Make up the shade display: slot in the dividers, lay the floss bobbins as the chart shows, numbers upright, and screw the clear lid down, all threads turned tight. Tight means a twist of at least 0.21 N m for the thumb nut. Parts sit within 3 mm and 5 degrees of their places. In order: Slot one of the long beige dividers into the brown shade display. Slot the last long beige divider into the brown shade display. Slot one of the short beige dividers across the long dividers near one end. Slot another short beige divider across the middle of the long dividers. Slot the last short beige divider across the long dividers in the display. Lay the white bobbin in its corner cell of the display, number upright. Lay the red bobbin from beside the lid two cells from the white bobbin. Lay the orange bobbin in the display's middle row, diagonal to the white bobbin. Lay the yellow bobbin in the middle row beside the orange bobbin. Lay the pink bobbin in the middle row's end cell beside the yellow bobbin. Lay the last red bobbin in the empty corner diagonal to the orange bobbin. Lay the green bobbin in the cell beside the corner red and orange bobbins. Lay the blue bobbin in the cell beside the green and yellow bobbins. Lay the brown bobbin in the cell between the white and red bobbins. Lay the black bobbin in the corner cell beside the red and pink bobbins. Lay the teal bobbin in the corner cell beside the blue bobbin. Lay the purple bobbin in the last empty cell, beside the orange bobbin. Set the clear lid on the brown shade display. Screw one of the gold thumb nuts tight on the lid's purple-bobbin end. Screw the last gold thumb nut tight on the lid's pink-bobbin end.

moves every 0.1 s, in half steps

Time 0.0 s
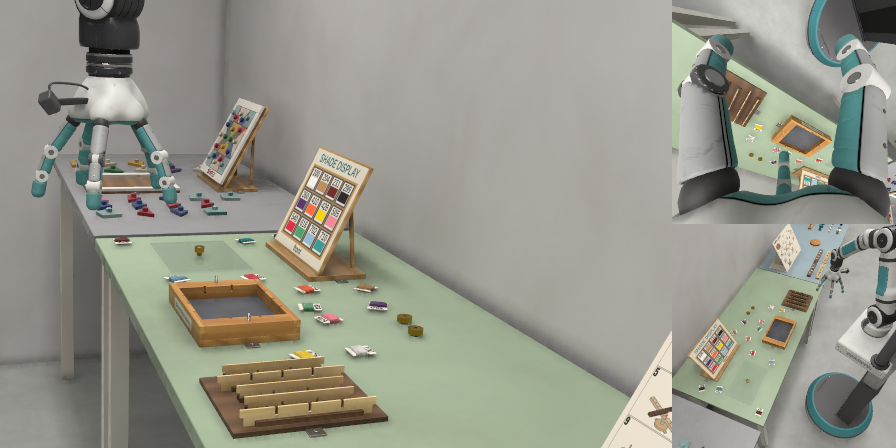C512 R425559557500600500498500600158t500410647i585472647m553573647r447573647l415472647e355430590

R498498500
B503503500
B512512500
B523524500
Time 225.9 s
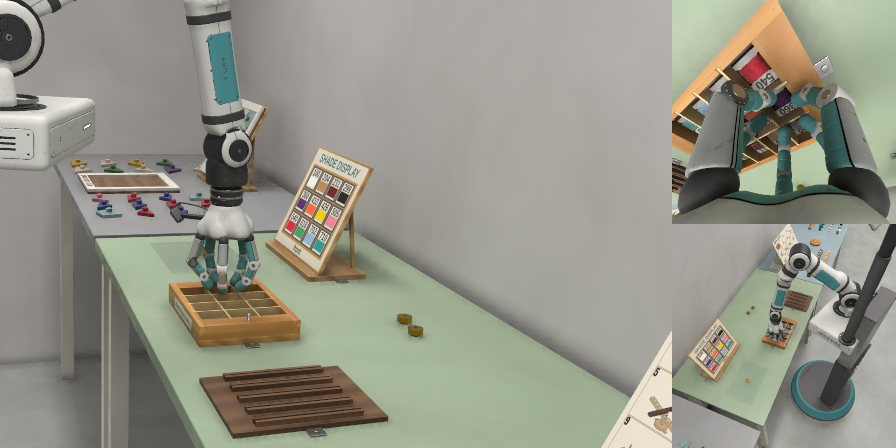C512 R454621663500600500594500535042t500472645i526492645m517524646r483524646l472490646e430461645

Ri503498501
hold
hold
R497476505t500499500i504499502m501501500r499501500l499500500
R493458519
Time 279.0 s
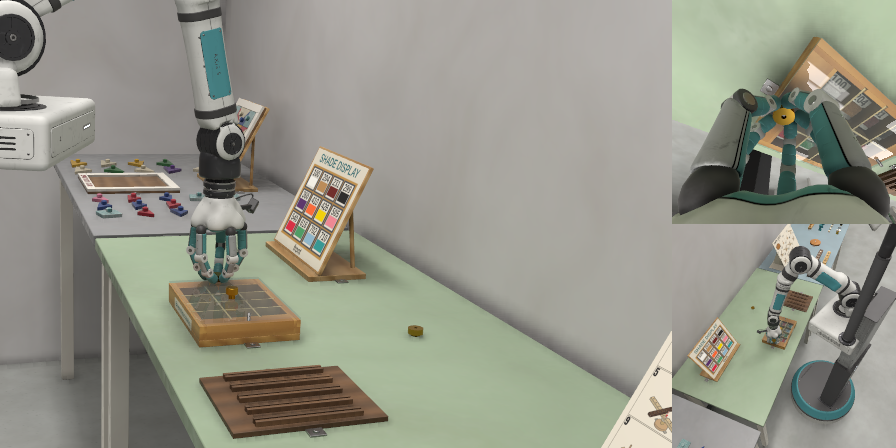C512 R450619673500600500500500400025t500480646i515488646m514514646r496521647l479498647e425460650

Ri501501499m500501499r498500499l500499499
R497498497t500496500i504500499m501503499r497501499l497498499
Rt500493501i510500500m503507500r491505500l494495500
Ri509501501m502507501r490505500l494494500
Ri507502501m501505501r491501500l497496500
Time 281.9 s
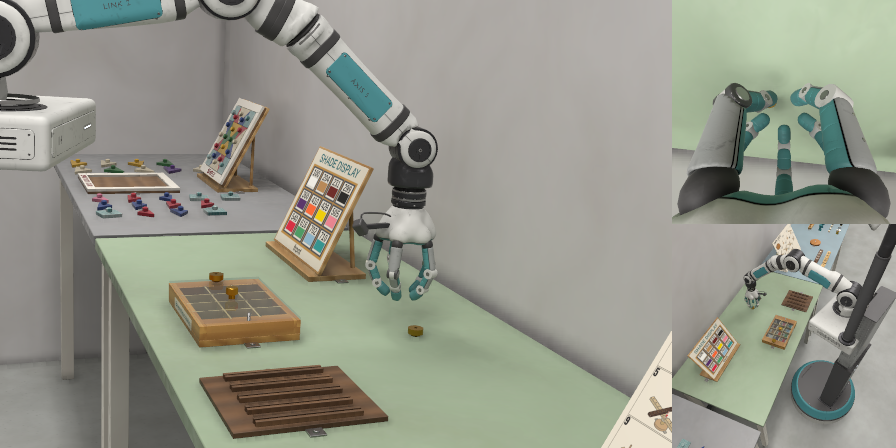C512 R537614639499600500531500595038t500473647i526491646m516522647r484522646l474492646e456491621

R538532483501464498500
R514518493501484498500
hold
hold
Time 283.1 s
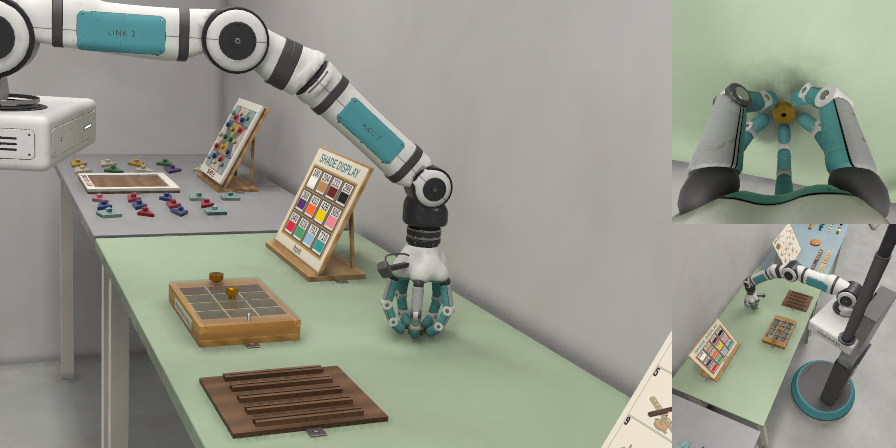C512 R542629637500600500515500599038t500473647i526491646m516522647r484522646l474492646e459509620

R497500497
hold
hold
R499498498t500502500i499501500m499499500r500499500l501500500
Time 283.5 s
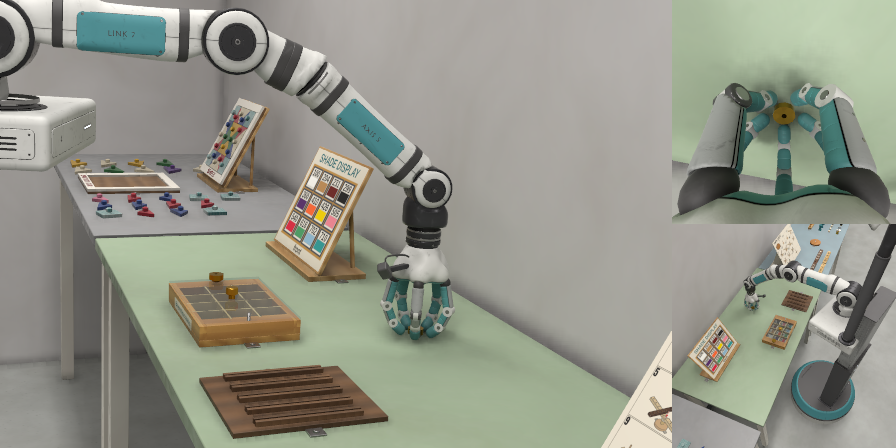C512 R542629637500600500515500599038t500473647i526491646m516522647r484522646l474492646e459509620

Rt500505500i496502500m497496500r502496500l504501500
Rt500505500
Rt500505500i496501500m497496500r503497500l504502500
Rt500505500i495501500m497496500r503497500l505502500
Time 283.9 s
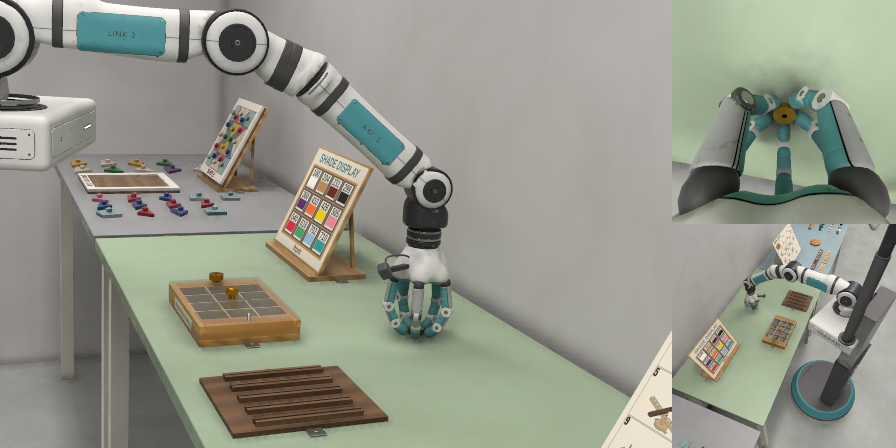C512 R542629637500600500515500599028t500479647i522493646m513518647r486519646l478493647e459510620

Rt500505500m497496500r503497500
Rt500500499i495502500m499500500r503496500l505501500
Rt500499499i495502500m500500499r500499500l505501500
Ri499500500l505501500
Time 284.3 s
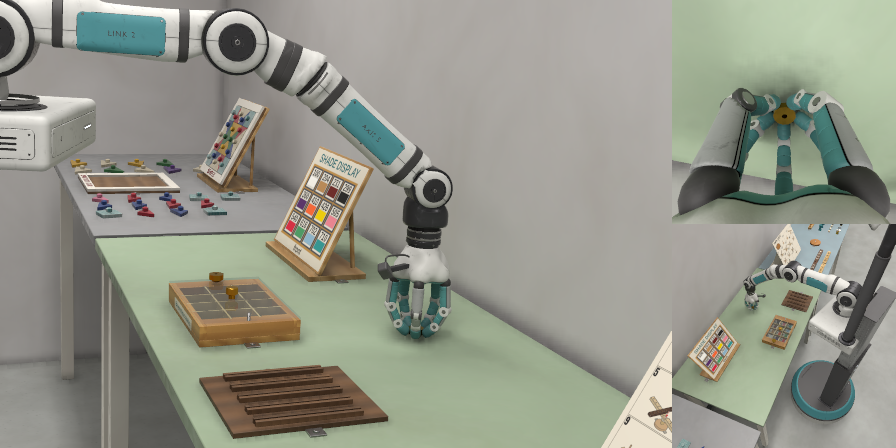C512 R542629637500600500515500599026t500479647i519494647m512517647r488517647l482494647e459510620

Rt500505499i496501498m497495498r503496498l503501498
Rt500508498i491503495m494491496r506492496l508503495
Rt500509496i489504493m492489494r507490494l510503493
Rt500507497i491503495m494491495r505492495l508503495
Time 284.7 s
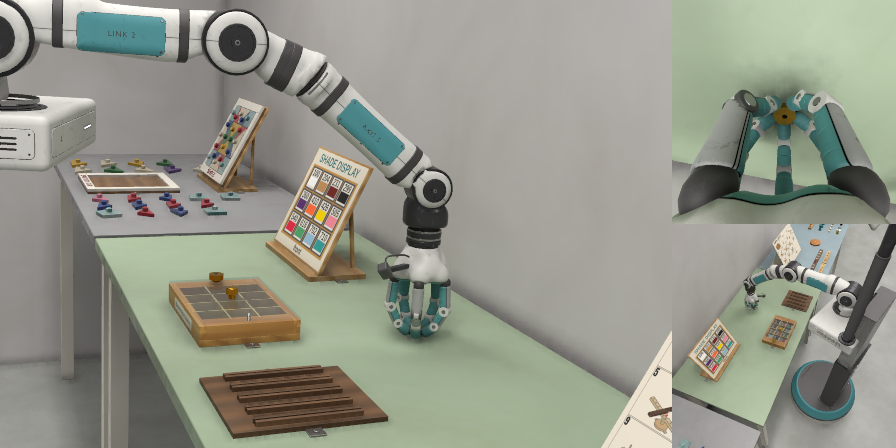C512 R542629637500600500515500599023t500481647i518494646m511517647r488516647l483494646e459510620

hold
hold
R496470499501496498500
R492442498501492498500
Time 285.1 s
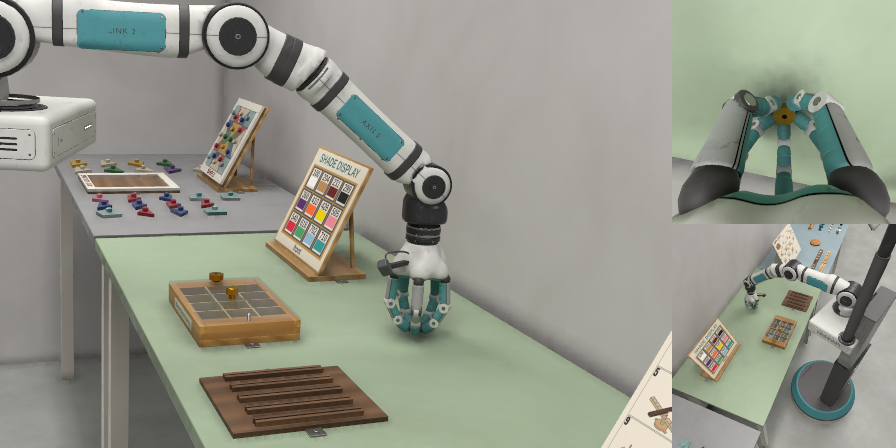C512 R542626637500600500513500599023t500481647i518494646m511516647r488516646l483494646e459507620

R471426492500476500500
R444428483499460502500
R425438478500448500500
R405464475500438500500t500508495i490503495m494489494r506491495l509503495
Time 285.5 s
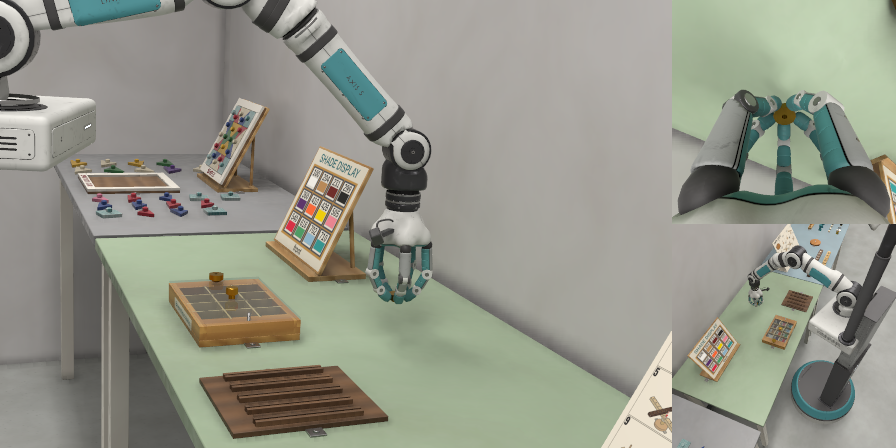C512 R529612634501600500482500598023t500481647i518494646m511516647r488516646l483494646e455485619

R390486471500428500500t500509495i489503494m493488493r507490494l510504495
R378494468499416502500t500510495
R368496465499406502500r507489494
R364498466499402502500i489504494
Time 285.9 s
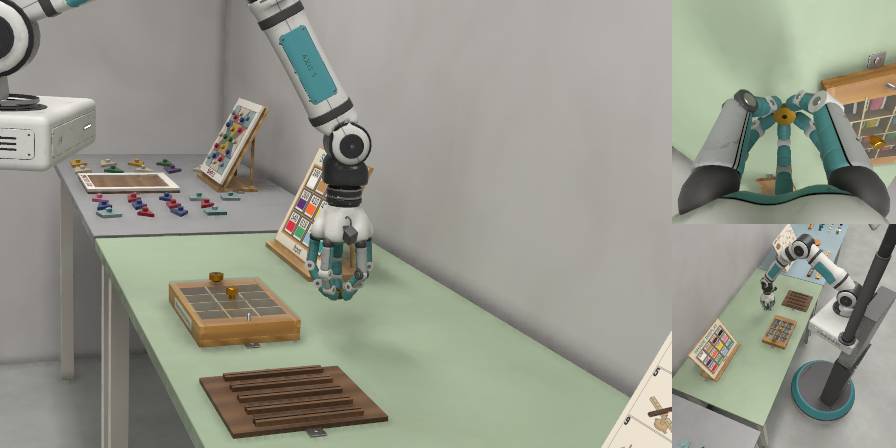C512 R503611627500600500426500568023t500481646i518494646m511516646r488516646l483494646e447466616

R364500466500406500500
R365502464500416500500
R370504466499428502500
R399510473499450502500
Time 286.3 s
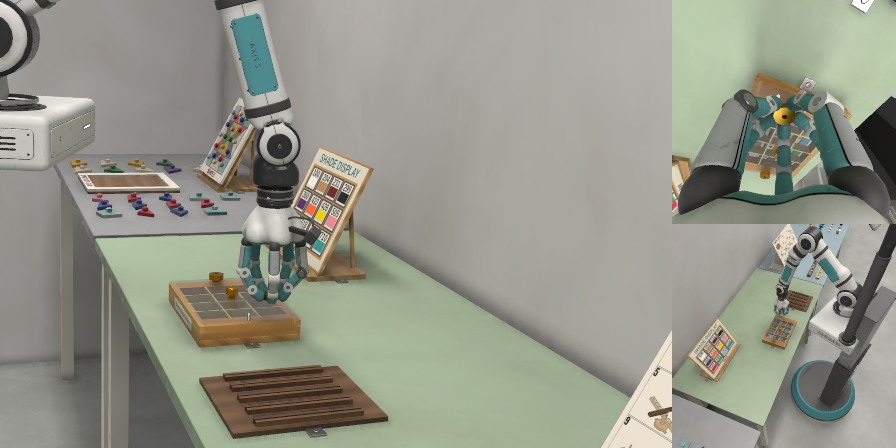C512 R476612621500600500401500516023t500482646i518494646m511516646r488516646l483494646e439455614

R434516483499470502500
R469512492
R489504495
R497498497500500500500
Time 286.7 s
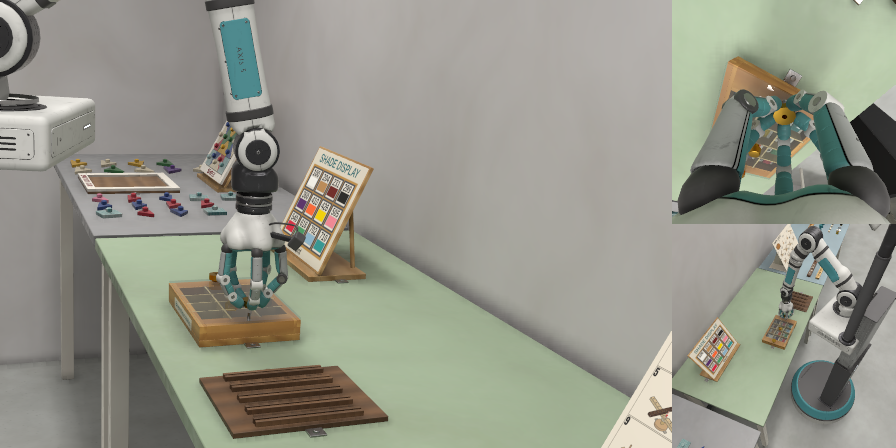C512 R470614619500600500400500507023t500481646i518494646m511516646r488516646l483494646e439455614

hold
hold
R499504498
R499510498
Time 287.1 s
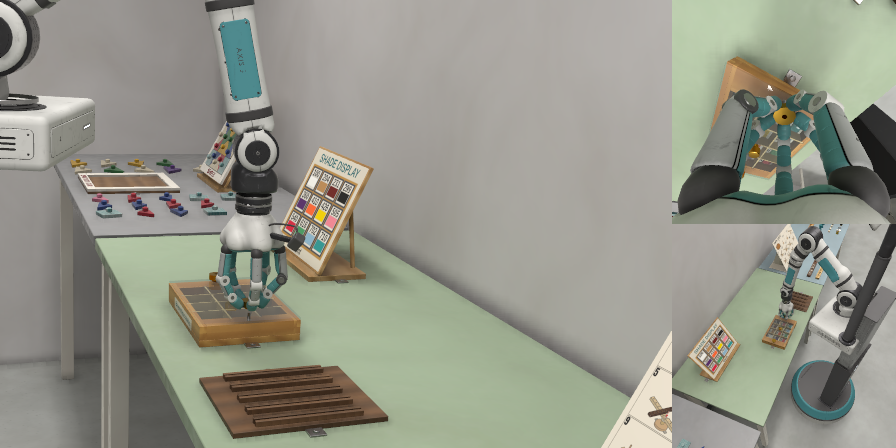C512 R470615619500600500400500507023t500481646i518494646m511516646r488516646l483494646e439455614

R499512498
R499508498
R499504498
R499502498
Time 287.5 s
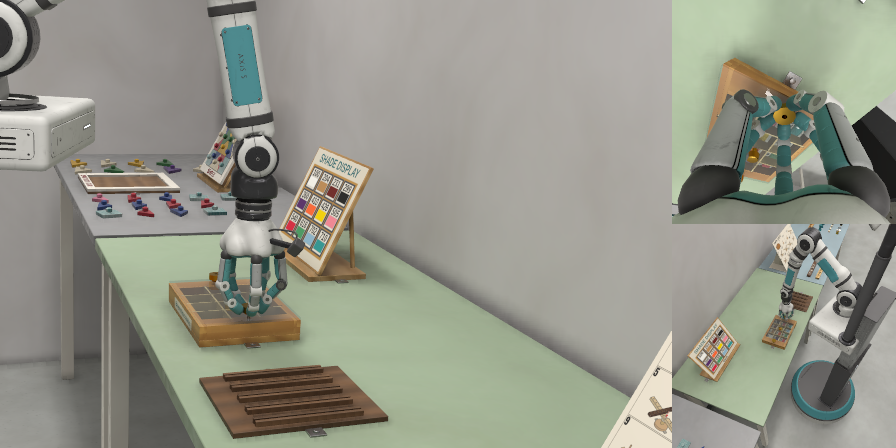C512 R470617619500600500400500507023t500481646i518494646m511516646r488516646l483494646e441457614

Rt500510495i490503495m492487493r506489494l509503496
hold
hold
R498500499
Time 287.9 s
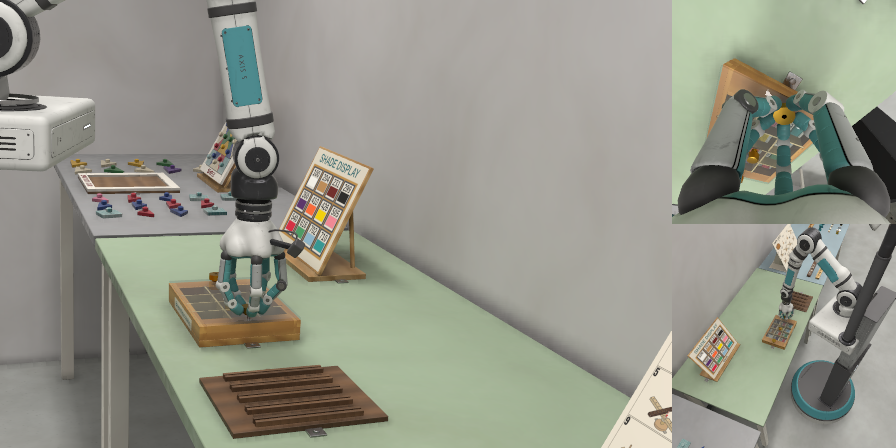C512 R470617619500600500400500507023t500481646i518494646m511516647r488516646l483494647e441457614

R498502499
R499502498
R499500498500504500500
R499500498500522500500
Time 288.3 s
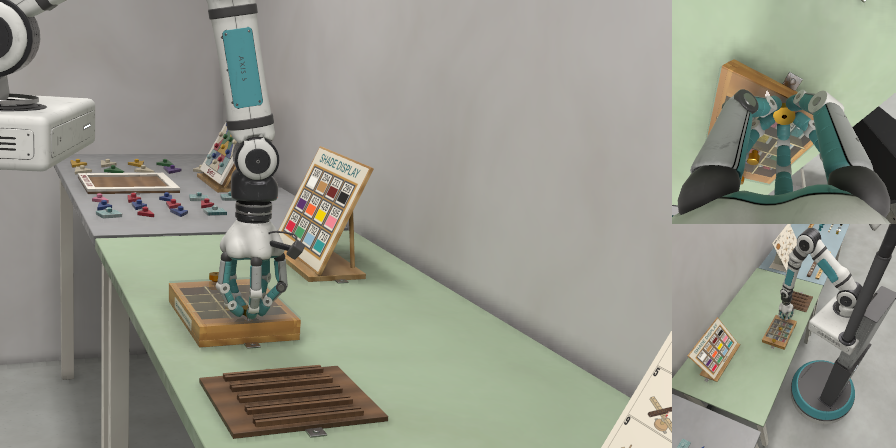C512 R470618619500600500401500510023t500481646i518494646m511516647r488516646l483494647e441458614

R499500498500546500500
R499498498500574500500
R499498498500596500500t499511494m493487492l510503495
R499498498500604500500
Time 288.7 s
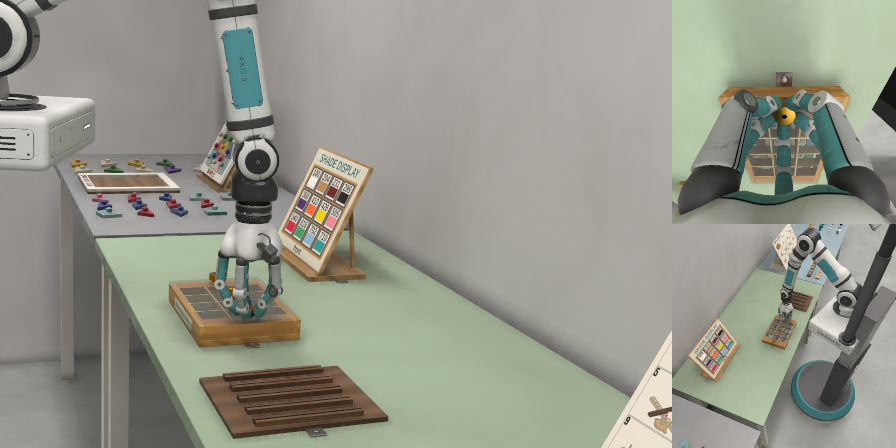C512 R470618619500600500423500563023t500481646i517494646m511516647r488516646l483494647e441458614

R499498498500606500500
R499498498500606500500
R497498497500606500500
R497498497500606500500
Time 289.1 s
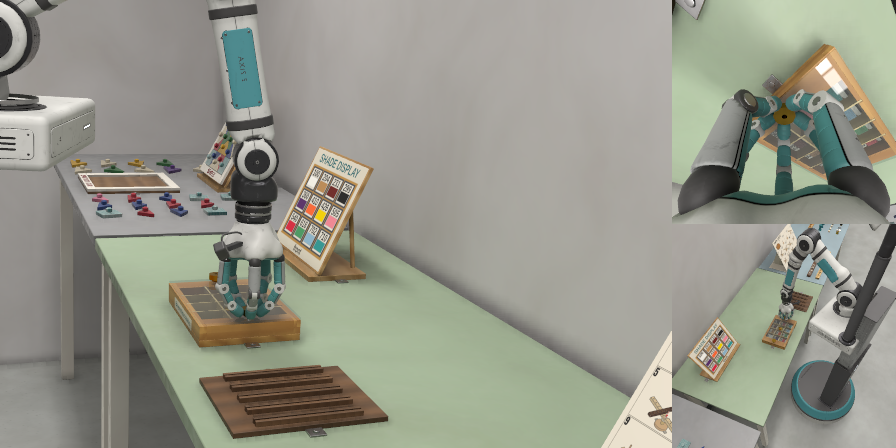C512 R470618619500600500490500600023t500482646i517493646m512516647r488516646l483495647e441458614

R497498497500606500500
R497498497500606500500
R499498498500606500500t499511494i491504496m491488492l509502495
R498498499500608500500
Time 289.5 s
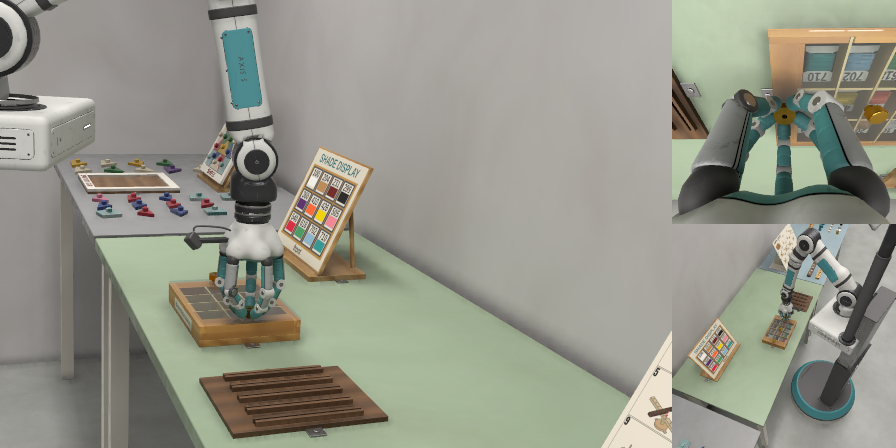C512 R469618619500600500564500577023t500481646i518494647m511516647r488516646l483494646e441458614

R498498499500608500500
R498498499500606500500
R498498499500606500500
R499498498500606500500
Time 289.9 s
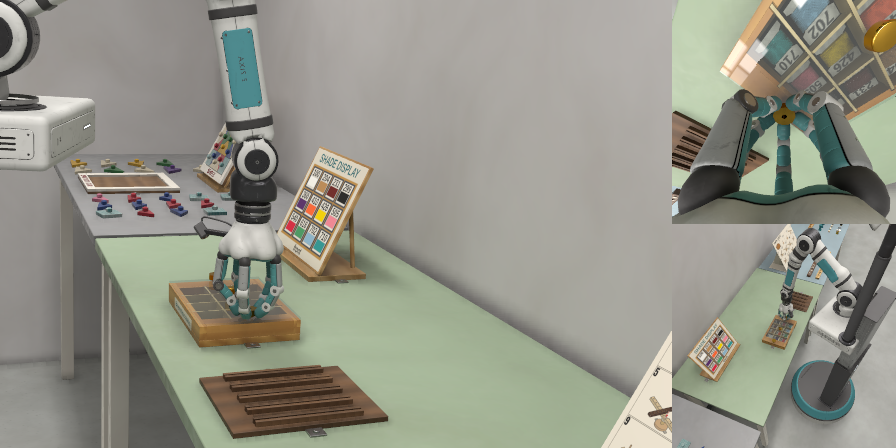C512 R469618619500600500600500509023t500481646i517494647m511516646r488516646l483494646e441458614

R499498498500606500500
R498498499501606498500
R498498499501606498500
R498498499500606500500
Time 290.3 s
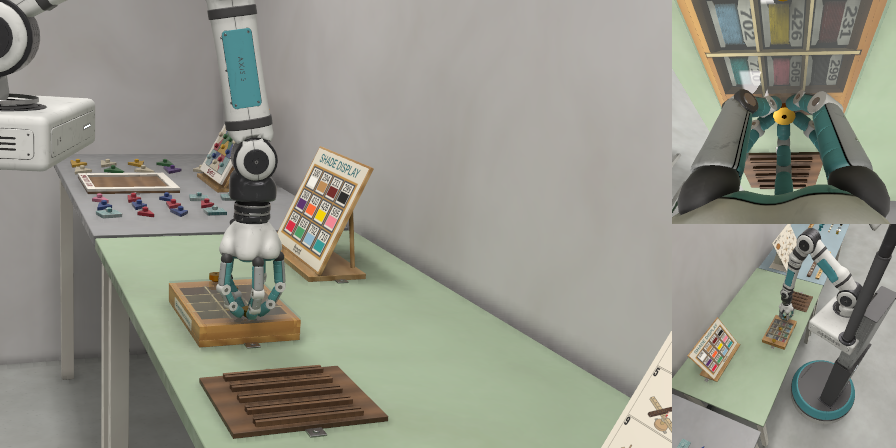C512 R469618619500600500577500436023t500481646i517494647m511516646r488516646l483494646e441458614

R499498498500606500500
R499498498500606500500
R498498499500606500500
R499498498500606500500
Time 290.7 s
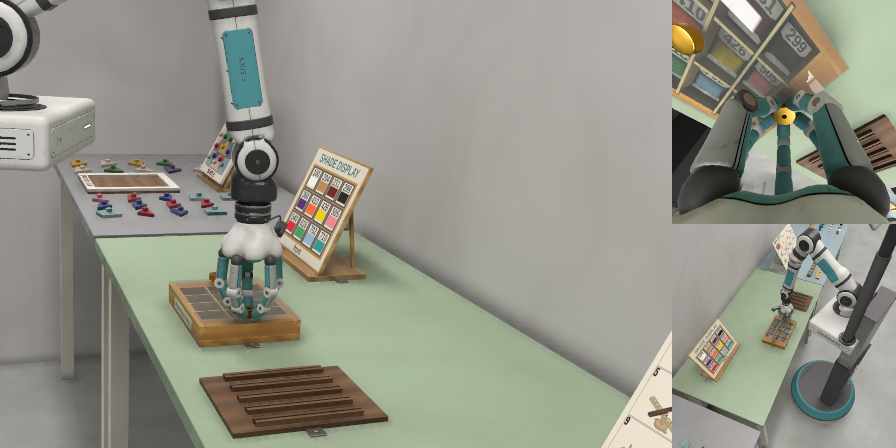C512 R470618619500600500509500400023t500481646i517494647m511516646r488516646l483494646e441458614

R499498498500606500500
R499498498500606500500
R499498498501606498500
R499498498501606498500
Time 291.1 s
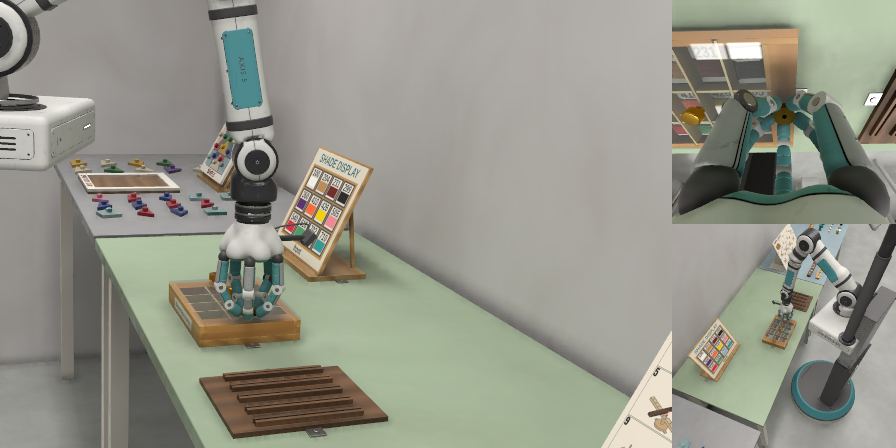C512 R470618619500600500436500424023t500481646i517494647m511516646r488516646l483494646e441458614

R499498498500592500500t499511494m493487492r506488493
R499498498500572500500
R498498499500544500500
hold
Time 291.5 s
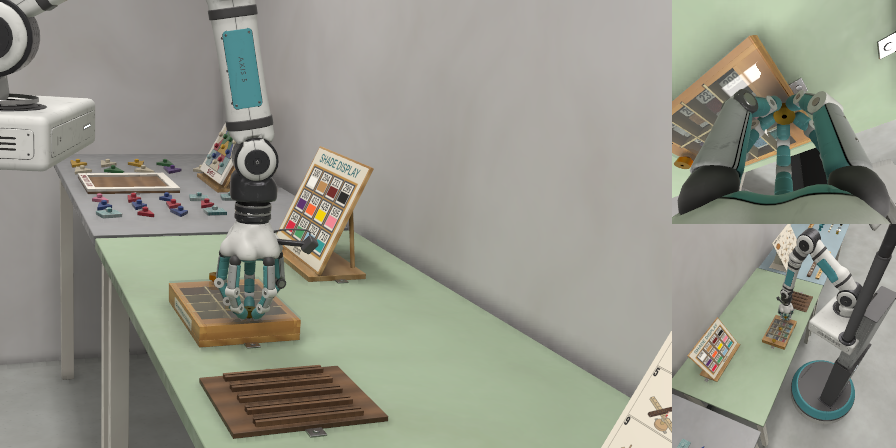C512 R470618619500600500409500459022t500481646i517494647m511516646r488516646l483494646e441458614

hold
hold
hold
R499498498500498500500t499507496i494502497m495491495r504493496l506502497
R497498497500494500500t500502499i499501499m499498499r501498499l501500499
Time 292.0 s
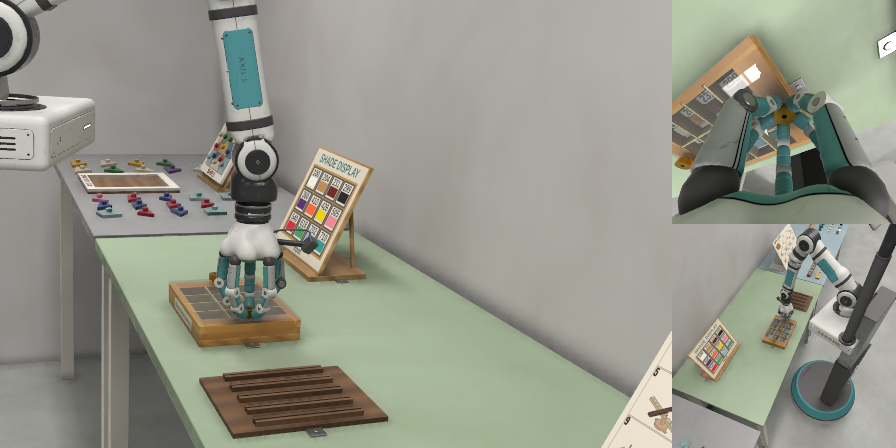C512 R470618619500600500409500458023t500481646i518494647m511516646r488516646l482494646e441458614

R497498497500492500500t500499500i501500500m500501500r500501500l499500500
R499498498500488500500m501501500r500501500
R499498498500470500500t500499500i501500500r499501500l499500500
R499498498500448500500m501500500
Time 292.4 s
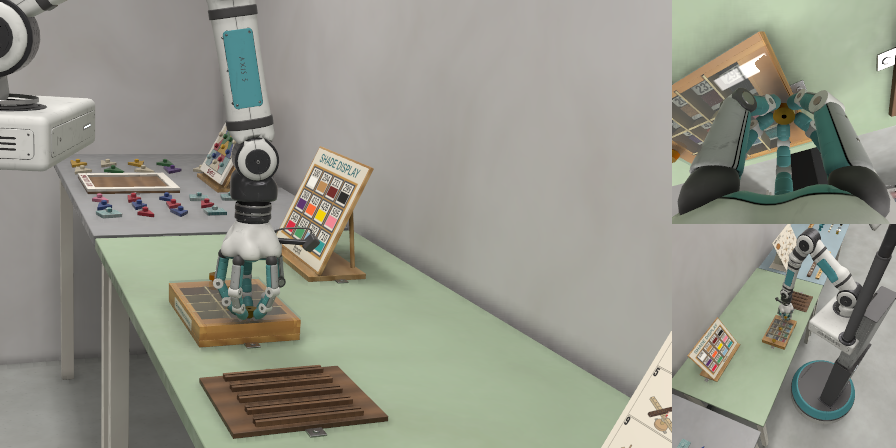C512 R470618619500600499418500443027t500479647i519494647m512518647r487517647l481493647e441458614

R497498497502422501500t500496500i503498500m503502500r498503500l497499500
R499498498502404501500t500495500i506498500m504504500r498504500l494499500
R499498498500394500500m503503500l494499500
R498498499500392500500i503499500l497500500
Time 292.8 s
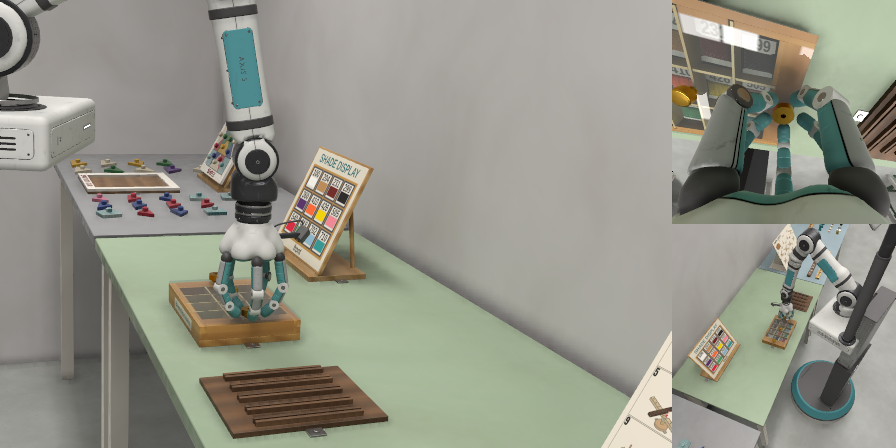C512 R470618619500600500475500403035t500474647i524492647m515521647r485520647l475492647e441458614

R496500499500392500500
R499500498500392500500
R499498498500392500500
R499498498500392500500
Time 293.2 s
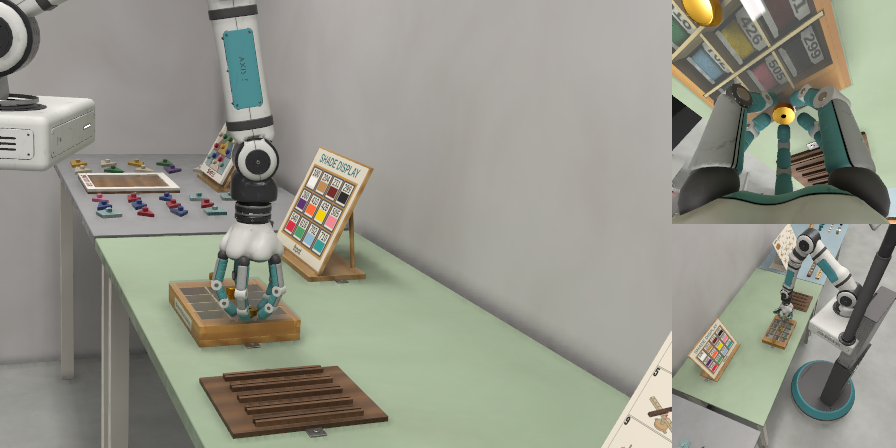C512 R470618619500600500552500415036t500474647i525492647m515521647r485521647l475492647e441458614

R499498498500392500500
R498498499502392501500
R498498499502392501500
R499498498500392500500
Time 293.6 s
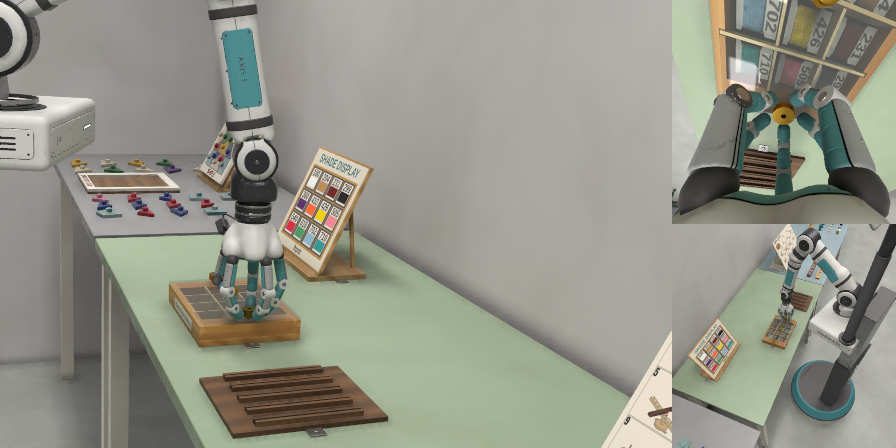C512 R470618619500600500598500478036t500474647i525492647m515521647r485521647l475492647e441458614

R499498498500392500500
R499498498500392500500
R499498498500392500500
R497498497500392500500
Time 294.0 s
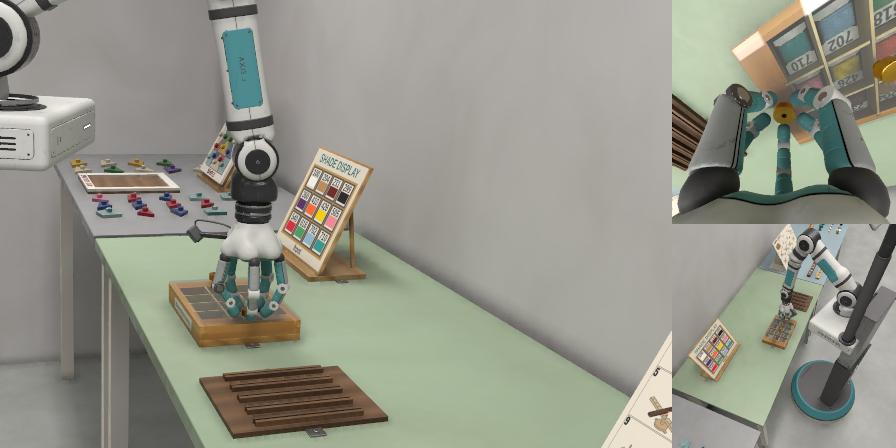C512 R470618619500600500583500555036t500474647i525492647m515521647r485521647l475492647e441458614

R498498499500392500500
R498500499500394500500
R499500498500392500500
R499498498500392500500
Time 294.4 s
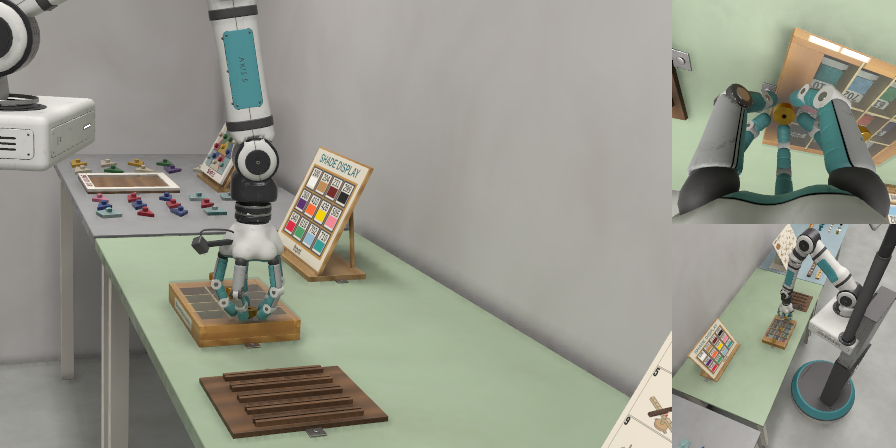C512 R470618619500600500518500598036t500474647i525492647m515521647r485521647l475492647e441458614

R499498498500392500500
R498498499500392500500
R498498499500392500500
R499498498502392501500
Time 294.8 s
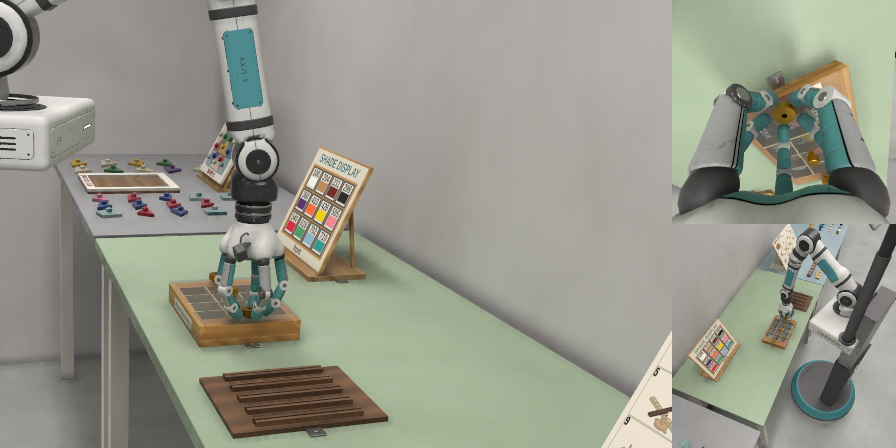C512 R470618619500600500442500582036t500474647i525492647m515521647r485521647l475492647e441458614

R497498497502392501500
R497498497501392498500
R499498498501404498500
R499498498500424500500
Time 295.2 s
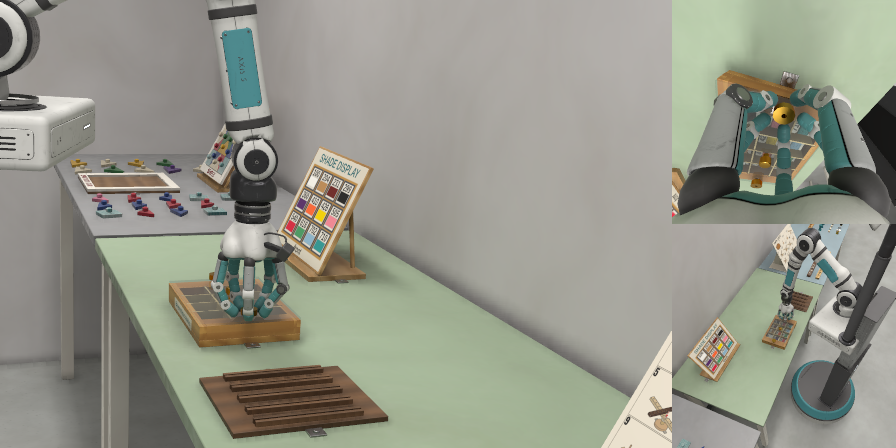C512 R470618619500600500402500522036t500474647i525492647m515521647r485521647l475492647e441458614

R499500498500452500500
hold
hold
Rt500501500i499501500m499499500l501500500
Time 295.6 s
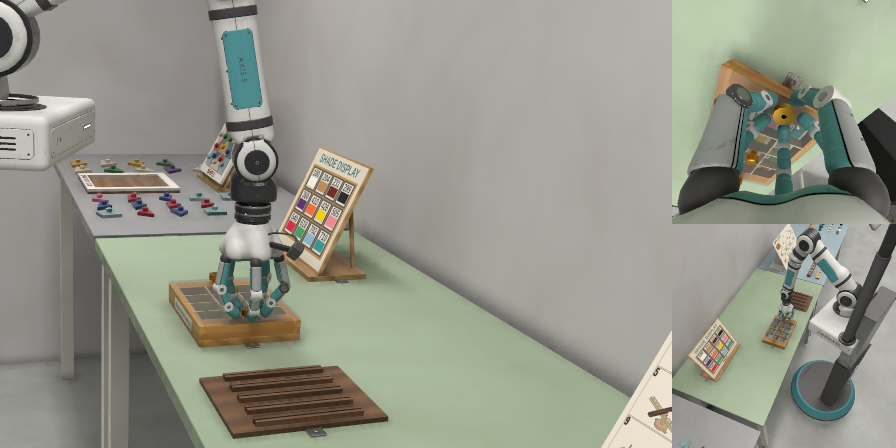C512 R470619619500600500400500507036t500474647i525492647m515521647r485521647l475492647e441458614

R498498499500504500500t500504500i495502500m497496500r502497500l504501500
R498498499500506500500t500505500i494502500r503496500l505502500
R499498498500508500500t500505500i494502500m496495500r503496500l505502500
R499498498500512500500t500505500i494502500m496495500r503496500l506502500
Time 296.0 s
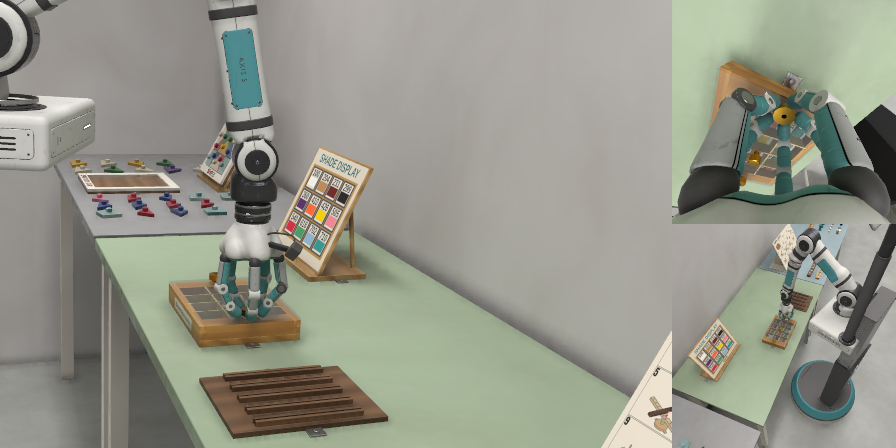C512 R470618619500600500401500512026t500479647i519494647m512517647r487517647l480494647e441458614

R499498498500530500500t500505500i494502500m496495500r503496500l506502500
R498498499500552500500t500501500i498501499m499499499r503496500l501500499
R498498499500578500500t500503498i494502497m496495497r502497498l505501497
R499500498500596500500t500506496i490504494m493491494r505493495l509503495
